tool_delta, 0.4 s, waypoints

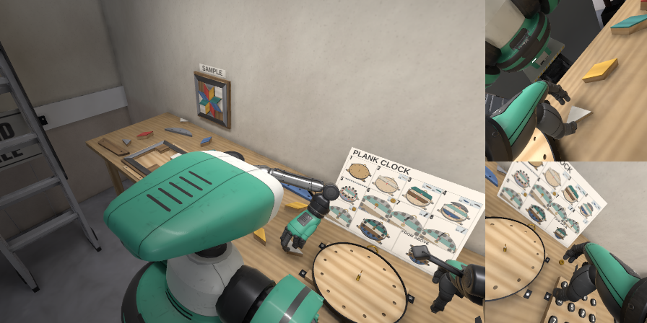R 469 583 311, 0 100 0, 64 0 77, 65, tips 15 7 125, 24 87 125, 6 87 125, -10 40 66, -22 40 59. L 187 714 553, 0 100 0, 86 0 52, 45, tips 15 -17 124, 23 -77 126, 6 -77 126, -10 -41 66, -22 -39 59. Base. Camera 764, 1 57 82, 100 -2 0

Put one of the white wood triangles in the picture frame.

R501500499t500500500i500500500r500500500l500500500 L502501522500500500499t500499500i500502500m500501500r500500500l501500500 B500500500
